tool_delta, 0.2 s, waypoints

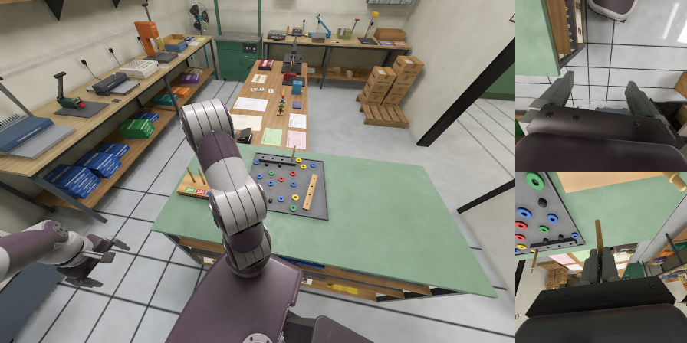R -163 581 581, 9 83 55, -99 1 16, 11. L -452 590 120, 0 100 0, -32 0 -95, 94. Base. Head -65 50. Camera 803, 0 77 64, 100 0 0

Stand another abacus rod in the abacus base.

R544534504501500502490 L500500500500500500500 B500500500
